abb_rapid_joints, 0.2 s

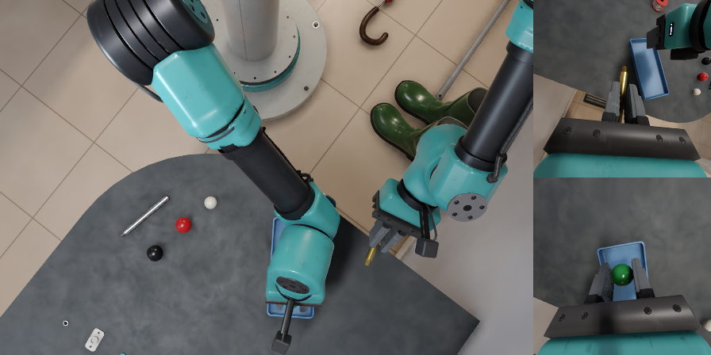R joints -25 64 80 -58 36 -106, 787 62 873, 42 -4 -91, -11 -99 0, 30. L joints 4 36 100 67 13 83, 682 217 930, 63 -42 -66, -45 -88 13, 11. Camera 651 25 1759, -10 0 -100, 4 100 0
T_ROB_R: MoveAbsJ [-24.7,63.6,79.5,-57.8,35.9,-105.5], vmax, fine, tool0;
T_ROB_R: g_MoveTo 30.5;
T_ROB_L: MoveAbsJ [4.1,35.9,100.0,67.2,13.4,82.7], vmax, fine, tool0;
T_ROB_L: g_MoveTo 11.1;

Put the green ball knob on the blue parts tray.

T_ROB_R: MoveAbsJ [-23.9,65.4,78.2,-58.5,35.3,-105.3], vmax, fine, tool0;
T_ROB_R: g_MoveTo 20.7;
T_ROB_L: MoveAbsJ [4.1,35.9,100.0,67.1,13.4,82.7], vmax, fine, tool0;
T_ROB_L: g_MoveTo 0.0;
